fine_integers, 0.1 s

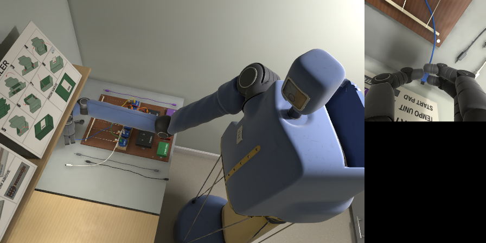R 938 -375 54, 14 -2 -99, -26 97 -6, 1, tips 0 -14 159, 15 5 157, -15 14 161. Base. Camera 511 478 1557, -13 -54 -83, -99 5 12
93762,-37531,5388,-3931,29814,-623,104,0,-1367,15894,1517,544,15737,-1517,1429,16091,0,0,0

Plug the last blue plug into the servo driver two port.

94461,-37181,3330,-4734,30777,-15,0,0,-801,15580,1517,565,15782,-1517,611,15675,1,5,-2
